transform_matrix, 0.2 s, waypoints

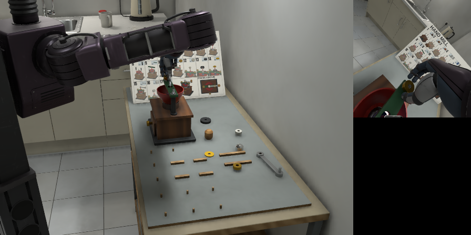R 509 -33 207, -1 0 -100, 43 90 -1, 32, tips 13 17 105, 20 61 105, 5 62 105, -8 34 55, -18 32 50. Base. Camera -318 -889 656, 63 62 -46, 70 -72 0
matrix: -0.905 0.426 -0.006 0.509 0.426 0.905 -0.004 -0.033 0.004 -0.006 -1.000 0.207; gripper: 0.032; thumb: 0.013 0.017 0.105; index: 0.020 0.061 0.105; middle: 0.005 0.062 0.105; ring: -0.008 0.034 0.055; little: -0.018 0.032 0.050
base: 0.000 0.000 0.000

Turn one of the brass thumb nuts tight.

matrix: -1.000 0.003 -0.005 0.508 0.003 1.000 -0.004 -0.033 0.005 -0.004 -1.000 0.207; gripper: 0.022; thumb: 0.013 0.023 0.105; index: 0.020 0.056 0.105; middle: 0.005 0.057 0.105; little: -0.017 0.033 0.049
